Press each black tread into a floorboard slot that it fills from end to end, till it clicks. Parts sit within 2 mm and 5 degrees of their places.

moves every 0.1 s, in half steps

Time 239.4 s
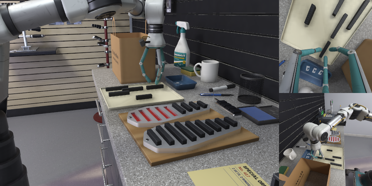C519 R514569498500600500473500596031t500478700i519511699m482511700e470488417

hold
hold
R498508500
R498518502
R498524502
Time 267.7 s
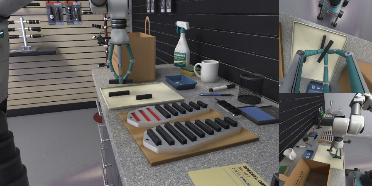C519 R480563480500600501503499600010t500487699i507508698m491507698e464468392

R556496369498576500500e478492392
R556498369498576500500e474494396
R556498369500576500500e470494401
R556498369500576500500e468500401
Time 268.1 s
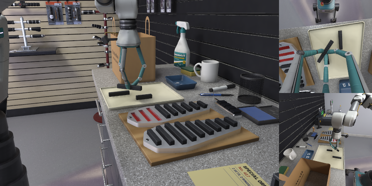C519 R489563459500600500543500590010t500487699i507508698m491507698e460467375

R556498369500576500500e466502405
R556498369498576500500e466506411
R554498371498574500500e465508417
R552498379498570500500e467510427
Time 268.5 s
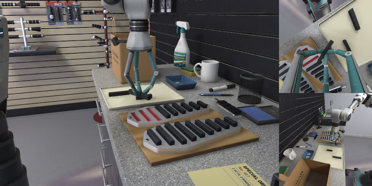C519 R498563439500600501575500566010t500487699i507508698m491507698e455467361

R546498391498562500500e471512437
R538502411498550500500e477510452
R527508432498540500500
R519516456498526500500
